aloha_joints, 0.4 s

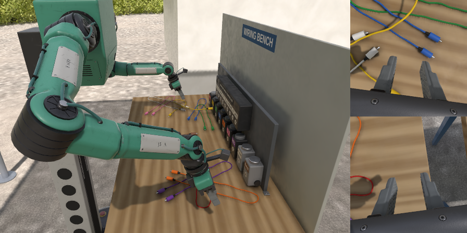R joints 24 76 -61 111 41 -44 50, 479 -454 177, 42 0 -91, 1 -100 0, 36. L joints -14 41 6 103 39 -65 6, 476 496 146, 43 0 -90, 1 -100 0, 36. Torso joints 904. Base. Camera 321 -1055 755, 6 90 -44, 100 -8 -2
[-0.240, 0.715, 0.101, 1.804, 0.678, -1.135, 0.098, 0.32, 0.419, 1.331, -1.066, 1.937, 0.709, -0.774, 0.878, 0.32, 0.904, 0.000, 0.000, 0.000]

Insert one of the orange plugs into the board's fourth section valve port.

[-0.246, 0.714, 0.103, 1.817, 0.672, -1.139, 0.105, 0.32, 0.414, 1.339, -1.067, 1.937, 0.709, -0.762, 0.879, 0.32, 0.904, 0.042, 0.048, -0.004]
